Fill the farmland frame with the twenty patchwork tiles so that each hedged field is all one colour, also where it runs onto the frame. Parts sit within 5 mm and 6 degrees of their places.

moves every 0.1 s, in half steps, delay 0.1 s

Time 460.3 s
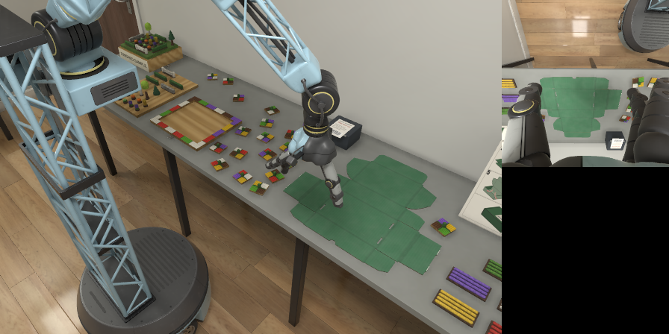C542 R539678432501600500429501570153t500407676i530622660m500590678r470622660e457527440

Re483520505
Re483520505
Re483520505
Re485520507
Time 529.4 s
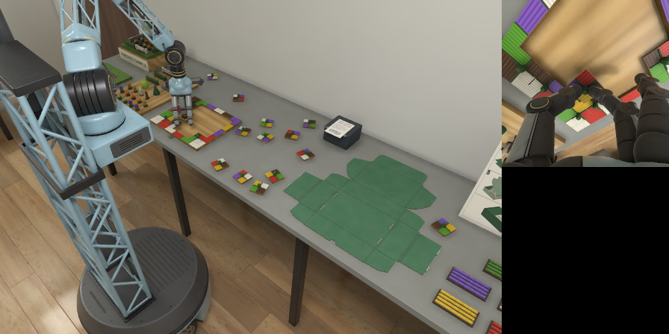C542 R417735613500600499508499400009t500482676i530595676m500514678r470594676e353572599

R493504505
R500502500500500502500
hold
hold
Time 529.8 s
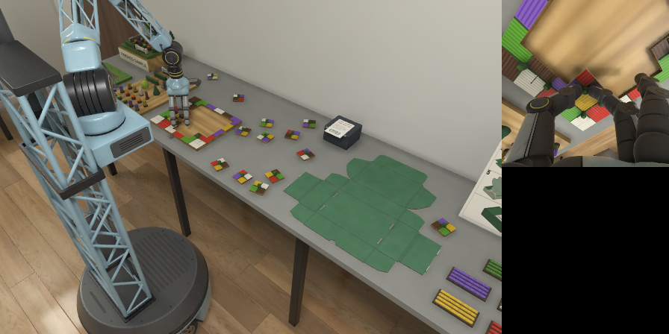C542 R416736615500600500505500400009t500482676i530595676m500514678r470594676e351573599

R500500500
hold
hold
hold
R498504500
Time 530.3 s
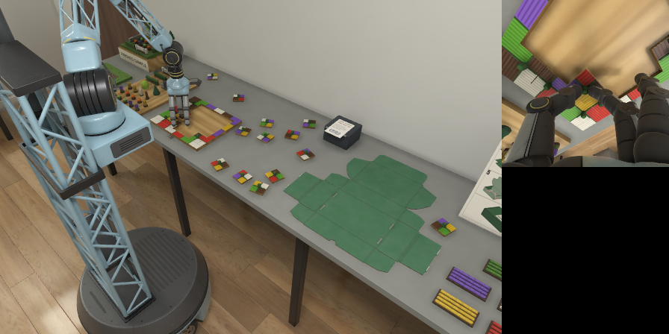C542 R416736615500600500505500400009t500482676i530595676m500514678r470594676e351573599

R496512501500498500500
R498516500
R500518500
R500516500e500514510
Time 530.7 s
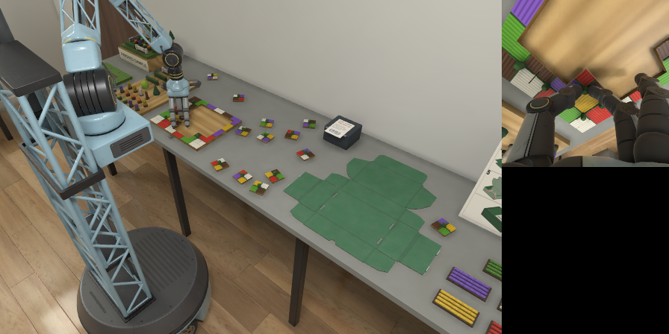C542 R415739615500600500506500400009t500482676i530595676m500514678r470594676e352574600

R500514500
R496508501
R492504499
R492502499
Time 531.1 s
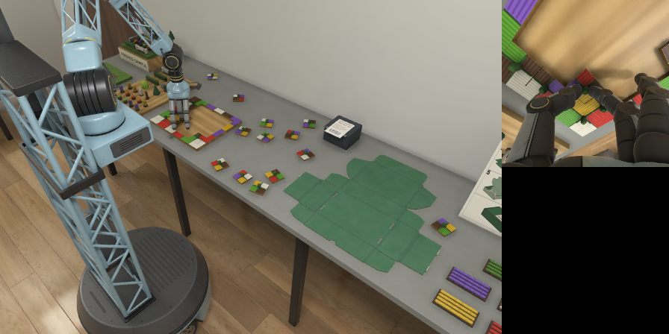C542 R415741615500600500506500400009t500482676i530595676m500514678r470594676e352576602

hold
hold
Rt500504499m500493498
R496500501t500499500m500499500
Rm500501500
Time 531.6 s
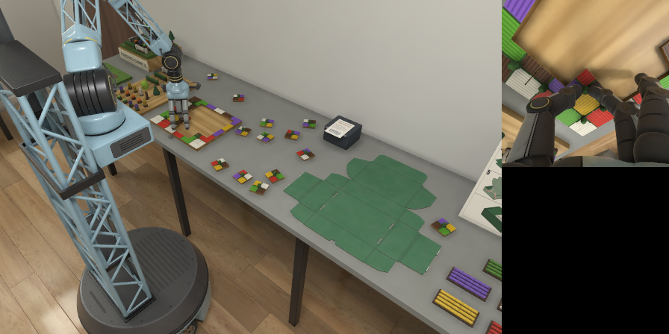C542 R414741615500600500505500400009t500483676i530595676m500515679r470594676e351576602

R498500500t500499500
R500498500t500499500m500501500
R500494500t500498500i500502499m500501500r500502499
R500488500t500495499i500504498m500505499r500504498
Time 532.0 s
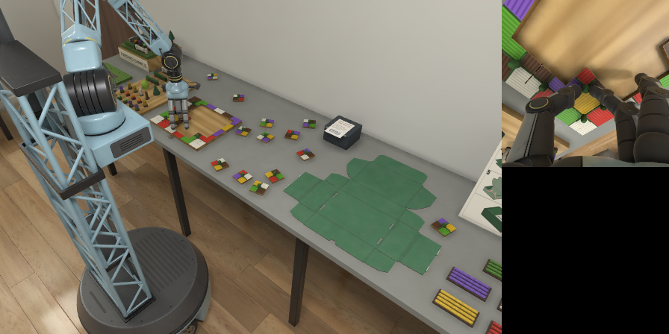C542 R414741615500600500506500400013t500481676i530595676m500517679r470594676e351576602

R500482500t500492499i500516491m500508499r500517491
R502482498t500490500i500517490m500510500r500520489
R506484497t500493500i500516490m500507500r500516490
R520484498500504500500i500515489r500514490
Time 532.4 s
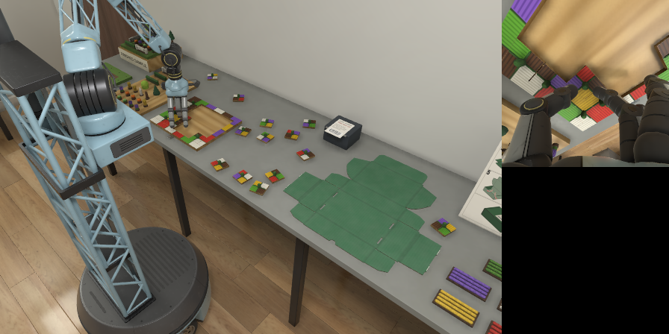C542 R414738615500600500506500400029t500473676i530610668m500525678r470612667e350574600

R542484496500510500500i500512491r500510492
R574490495500516500500r500508494e538512518
R604496491500522500500i500504497e558524528
R626500489500526500500e575532533
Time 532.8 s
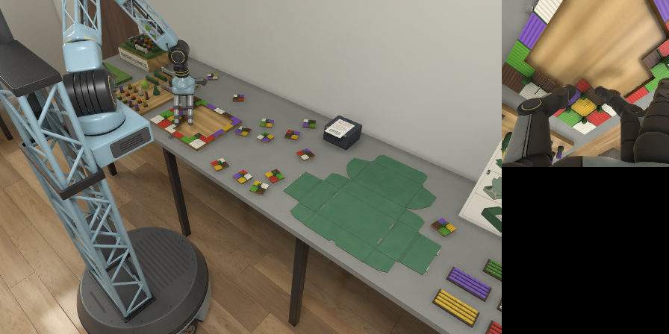C542 R425735614500600500497500400034t500471676i530624658m500527678r470624658e355573601

R634500488500526500500e587536533
R638500487500528500500i500501499e589538531
R636500490500528500500e590540526
R636500488500528500500e589544522
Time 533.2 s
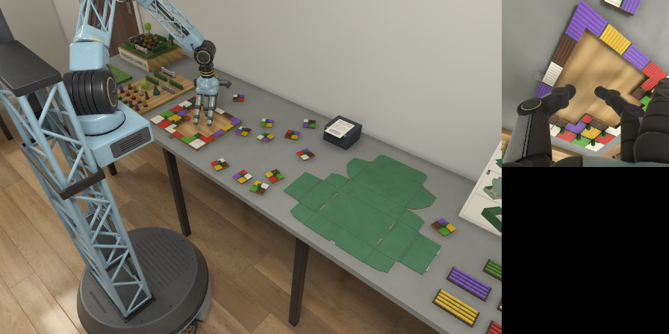C542 R453735612499600500478500403034t500470676i530623658m500527678r470624657e372581607

R636500488500528498500i500502498e591544518
R638500487502528498500e590548516
R636500490502528498500
R638500489502528498500
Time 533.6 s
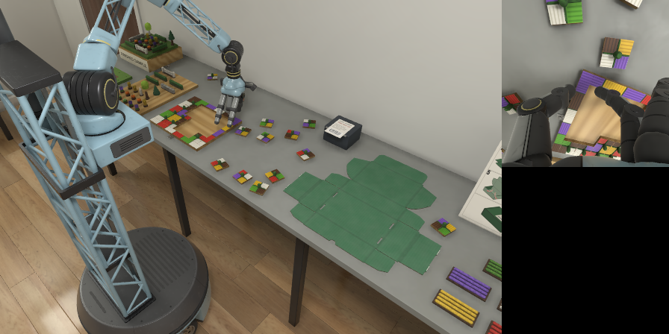C542 R481735609499600500458500409034t500470676i530623659m500527678r470624657e391591612

R636500490500528498500
R636500488500528500500e597554495
R636500488502528500500e598558490
R638500487502528498500i500503497
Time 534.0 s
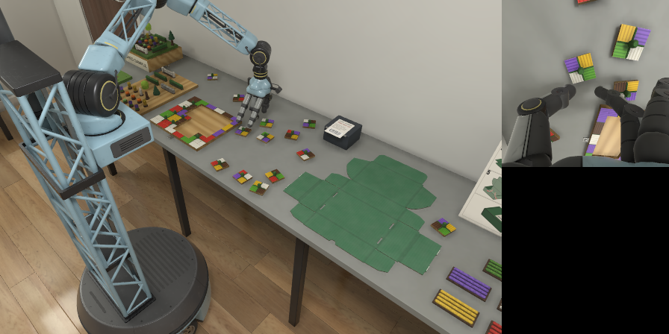C542 R509735607499600499441499419034t500470676i530623659m500527678r470624657e411602612

R638500489502528498500
R636500490502528498500
R634500488502528498500e599562464
R628500489502526498500e598562458
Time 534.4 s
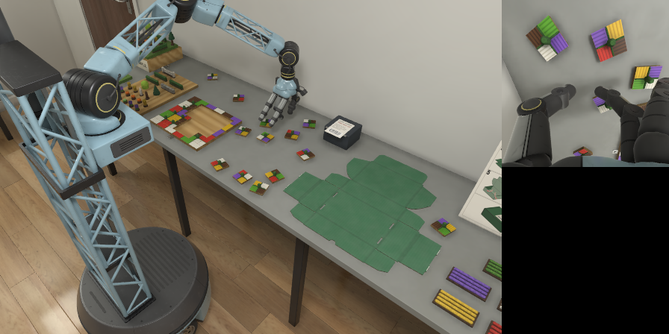C542 R538735605499600499426499433034t500470676i530622659m500527678r470624657e432614607

R616502491502524498500e590560455
R590500494502518498500
R560500495502512498500
R531498501
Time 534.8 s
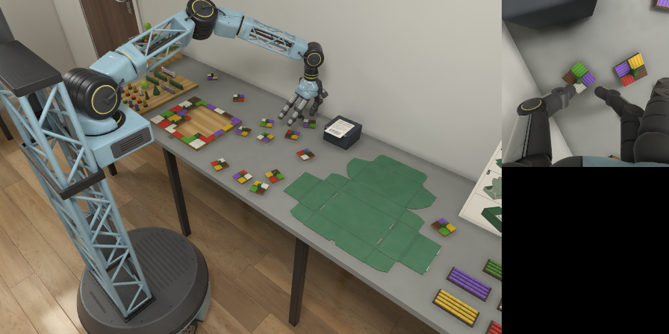C542 R559735603499600499416499445034t500470676i530622659m500527678r470624657e450626598

hold
hold
hold
hold
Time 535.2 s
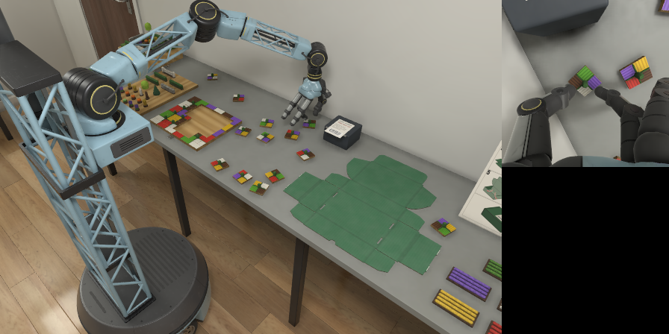C542 R562735603500600500415499447034t500470676i530622659m500527678r470624657e454628596

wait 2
R500510502t500503500i500502498m500496500
R500520502500498500500t500504500m500495500
R500530500t500504500m500495500
R500528500502498500500t500504500i500503497m500495500
